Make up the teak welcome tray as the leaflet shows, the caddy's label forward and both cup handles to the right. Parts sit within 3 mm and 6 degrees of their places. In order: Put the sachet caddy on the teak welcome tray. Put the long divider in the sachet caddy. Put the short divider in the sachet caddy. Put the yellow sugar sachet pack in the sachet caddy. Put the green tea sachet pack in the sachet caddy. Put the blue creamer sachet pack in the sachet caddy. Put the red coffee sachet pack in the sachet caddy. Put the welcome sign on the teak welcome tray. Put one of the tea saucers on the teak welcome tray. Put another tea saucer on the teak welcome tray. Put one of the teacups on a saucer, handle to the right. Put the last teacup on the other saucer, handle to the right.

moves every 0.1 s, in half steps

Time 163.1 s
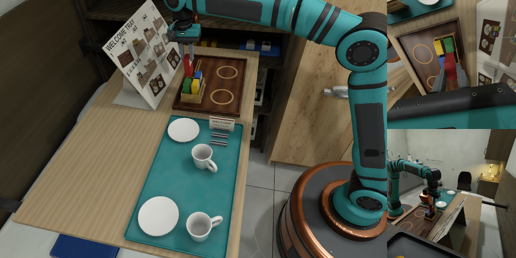C549 R490645467506600498402507520023

R504534509
hold
R502504498
hold
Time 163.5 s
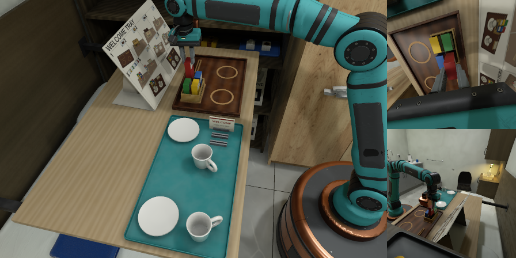C549 R490650468507600499402507520023

hold
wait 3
R501496496
R501496494
hold
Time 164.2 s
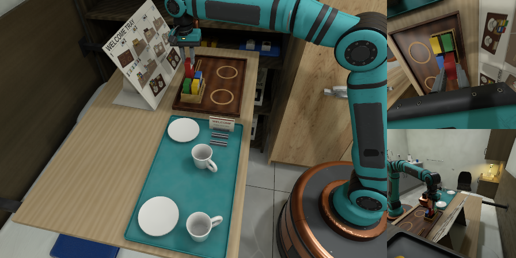C549 R490650468507600499402507520023

hold
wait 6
R500504500
R500514502502500500500
R500528502
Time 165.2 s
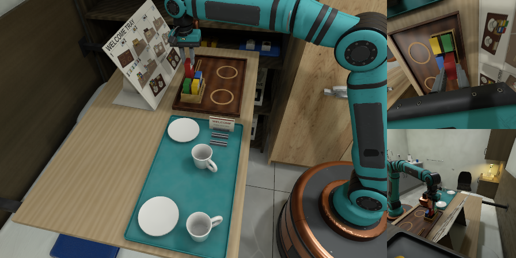C549 R490651468507600499402507520023

R500540500
R502550500
R502554498
R502548498
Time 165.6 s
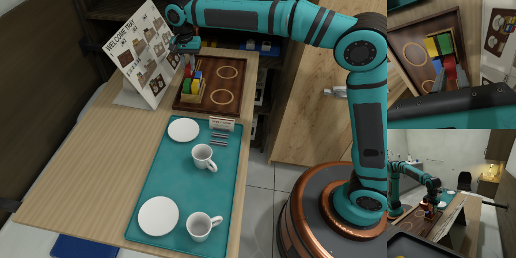C549 R490658468508600499402508520023

R502538498
R502526498
R502518498
R502510498
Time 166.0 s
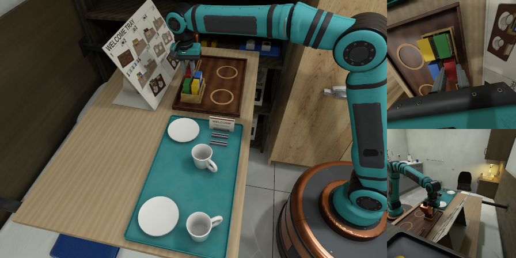C549 R490664468507600499402507520023

hold
hold
hold
R502498498500500500505
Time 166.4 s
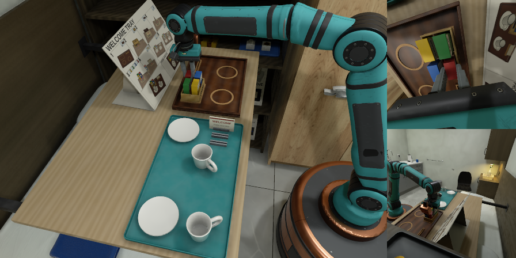C549 R490665468507600499402507520023

hold
hold
hold
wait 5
R502480500
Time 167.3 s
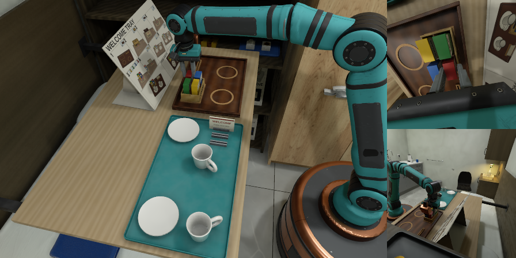C549 R490665468508600499402508520028

R501460496500498500500
R509440484500488502500
R517432466500474502500
R533440437501454504500
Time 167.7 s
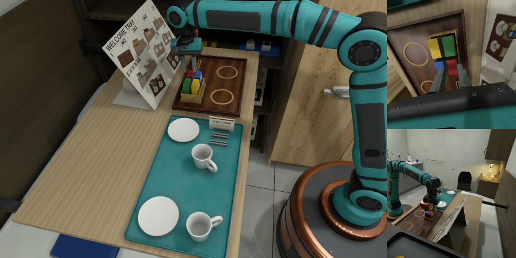C549 R491656465507600500401507512028

R545458410501434504500
R555478391500422504500
R559490385500416504496
R559498383498414504500
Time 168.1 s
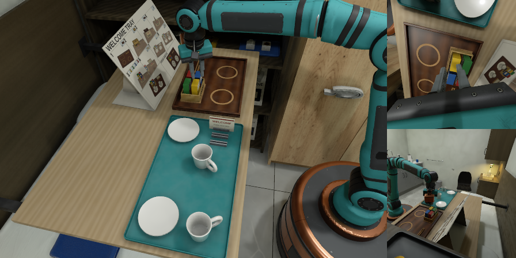C549 R498653451504600502403505476024

R560500383497412503500
R561500382497412503500
R561500383496412503500
R559500383496414502500
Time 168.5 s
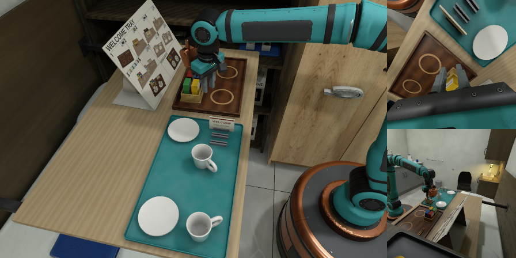C549 R509653430501600502431503428024

R559506383496414502500
R558514388496418501500
R553526398496426501500
R539538427496446500500
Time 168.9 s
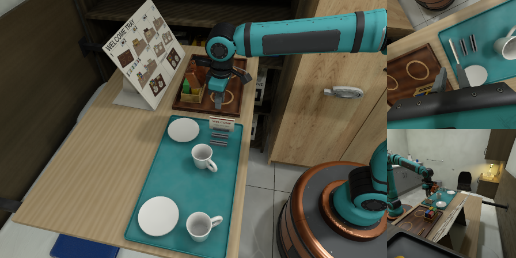C549 R518656412500600501469501405024

R523544457498468501500
R512534482498486501500
R505522495
hold
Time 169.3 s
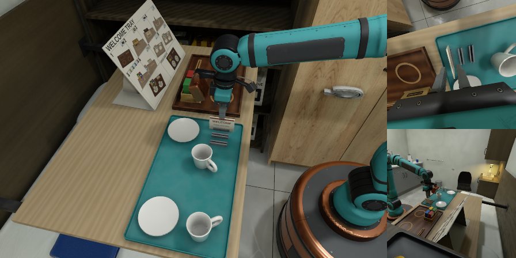C549 R520662409500600500479500402024

hold
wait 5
R502498502
hold
hold
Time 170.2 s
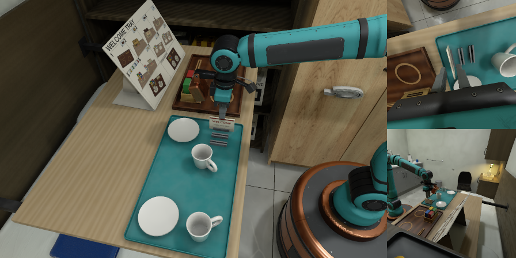C549 R520662409500600500479500402024

hold
R500510502
R500524502
R500540502
R500546502
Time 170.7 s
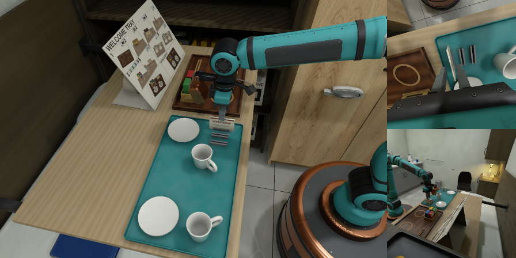C549 R520665409500600500479500402024

R500542500
R502532500
hold
hold
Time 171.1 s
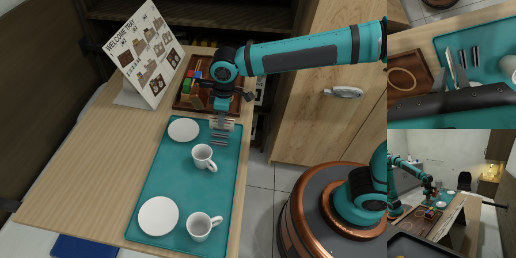C549 R520672409500600500479500402024

R502500500
hold
hold
R502498500500500500476
hold
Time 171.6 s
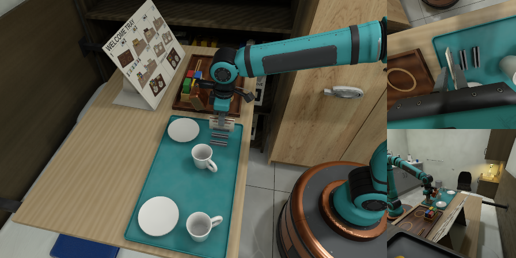C549 R520672409500600500479500402018

hold
hold
R502490500
R502474500
R501454506500502500500
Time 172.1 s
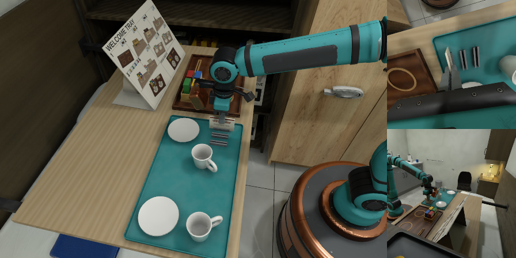C549 R520671409500600500479500402003

R504434518500508500500
R504430548500520500500
R510440586500538500500
R511460621500552500500
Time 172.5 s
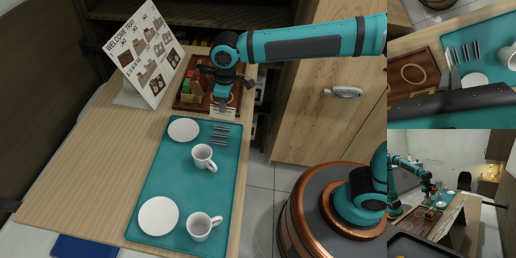C549 R520662413500600500472500404003

R512478643500562500500
R509488652502566499500
R503494654502568499500
R494498656502570499500
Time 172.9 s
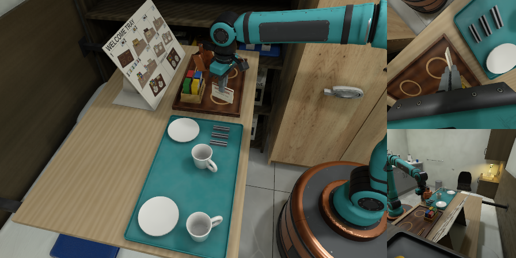C549 R521658439500600499438499422003

R485498655503570500500
R476500654503570500500
R467500650503570500500
R458500649503570499500
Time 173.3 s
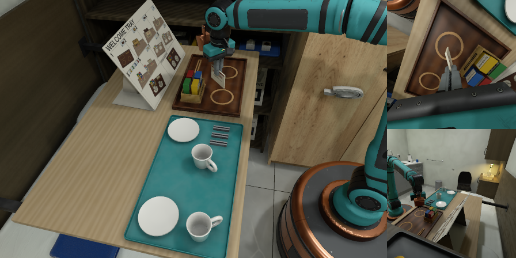C549 R518658464500600499413499452003

R449500646501570498500
R441500642500570500500
R433500638502570501500
R434508631502566500500
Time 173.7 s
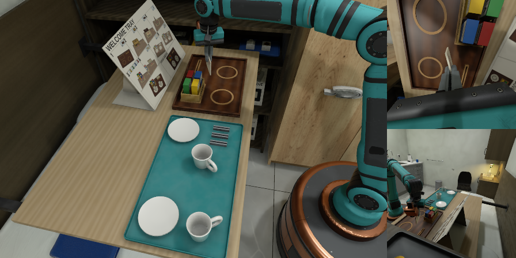C549 R509658488500600499401500489003

R437518618502558500500
R451532591502546500500
R468538556500528500500
R485534524502514500500
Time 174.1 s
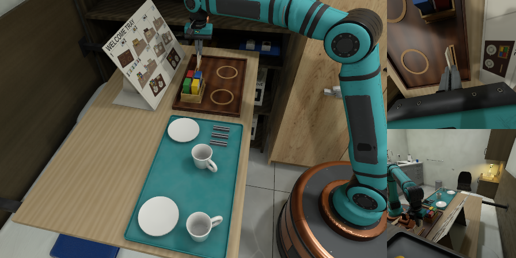C549 R500663504500600500402500517003

R495520507
hold
hold
hold
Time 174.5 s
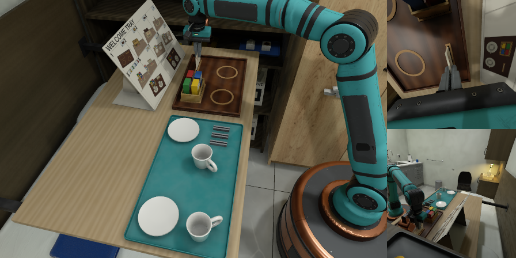C549 R499666505500600500402500520003

hold
hold
hold
hold
hold
R501496496
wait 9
R502504498500502500500
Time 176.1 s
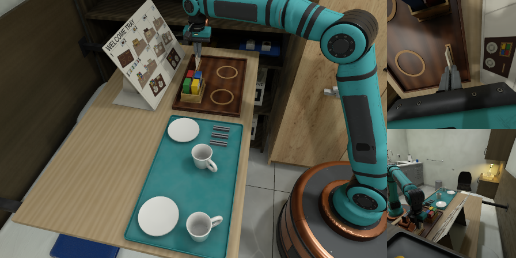C549 R499666505500600500402500520003

R502508498
R502512498
R502508500
hold
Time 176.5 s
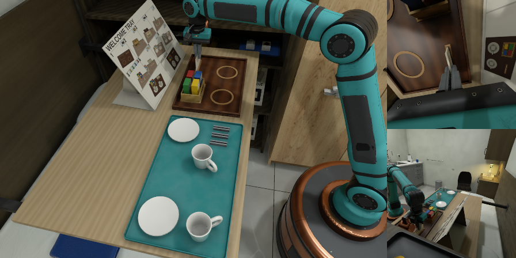C549 R499668505500600500402500520003

R500500498
R498500498500500502500
hold
hold
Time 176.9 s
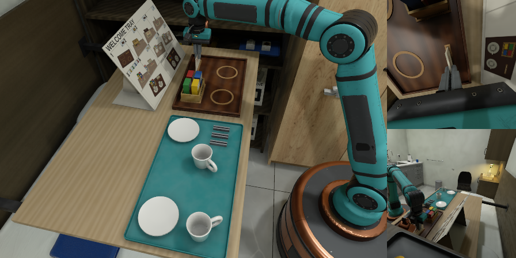C549 R498668505500600500402500520003

R502500498
hold
R504498497
hold
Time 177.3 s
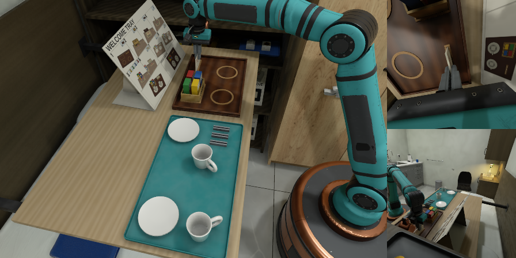C549 R498669505500600500402500520003

hold
hold
R502502498
R502508498
R502512498
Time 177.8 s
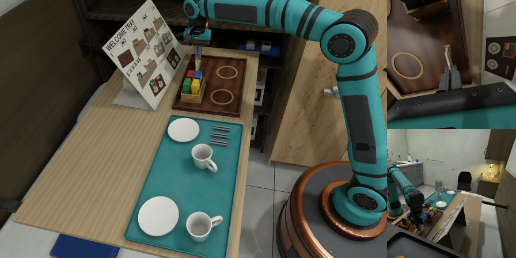C549 R499669505500600500402499520003

R502510498
R502506498
hold
hold
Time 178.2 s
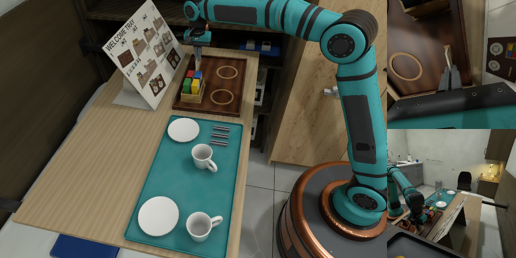C549 R499671505499600500402499520003

R502498498500500500512
hold
hold
hold
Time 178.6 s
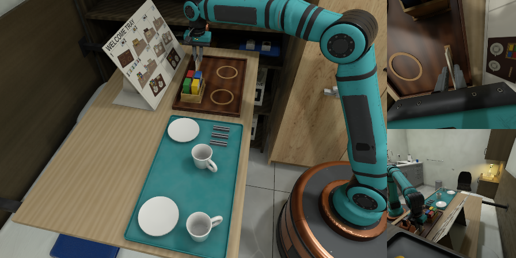C549 R499671505500600500402500520015

hold
hold
hold
R502480498
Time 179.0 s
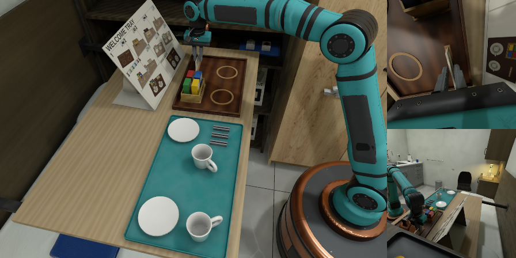C549 R499671505500600500402500520015

R502462498
R501438494
R499424484500496502500
R492420451501486506500
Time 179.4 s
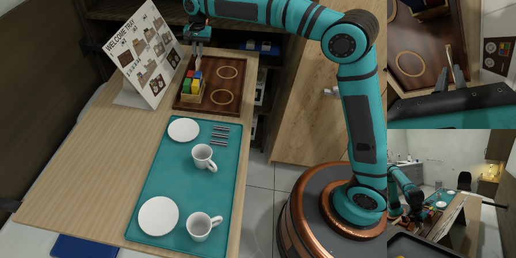C549 R499664505499600500402499520015

R484428411502476512500
R479446376503466518500
R477466354501462520497
R475484346500458522500
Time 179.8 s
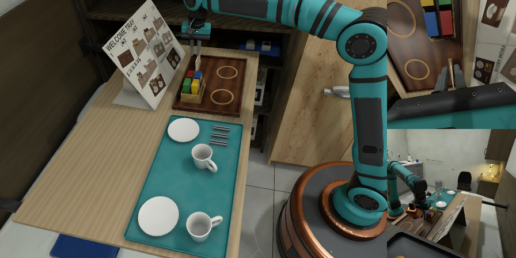C549 R495654488492600501400492504012

R474496341499458522500
R473504339498458524500
R473506339496458524500
R474506339493458523500
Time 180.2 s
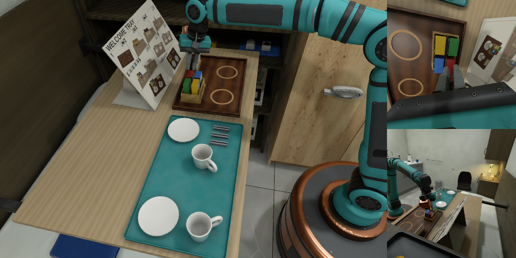C549 R491655463480598496404479481012

R474506338492456521500
R475506336490456522500
R474508336491456522500
R476508335489458522500
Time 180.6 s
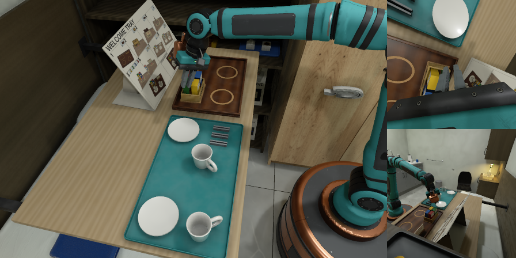C549 R487656436470594486415467459012

R477508336488458521500
R476506336485458519500
R479506335484456518500
R479506334483456517500
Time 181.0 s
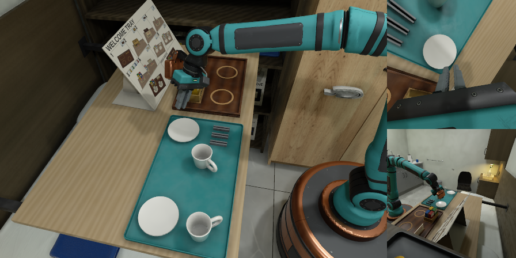C549 R483658410466590472430456443012

R479504336483456517500
R478504335482456516500
R481506335481458515500
R481508335479458512500
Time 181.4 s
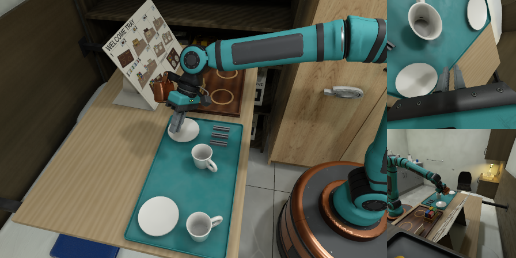C549 R479659383467583456450445433012

R483510336478458511500
R481518337478456510500
R483528343480458509500
R486548361481462507500
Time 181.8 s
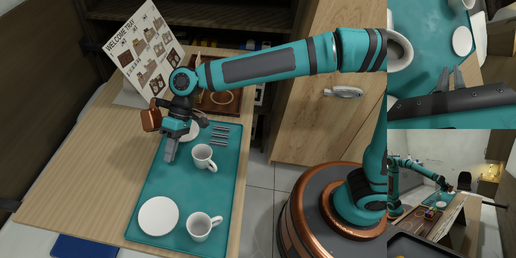C549 R476662357475576440470435430012

R489562387483470507500
R493566428
R499556463492490502500
R501536487
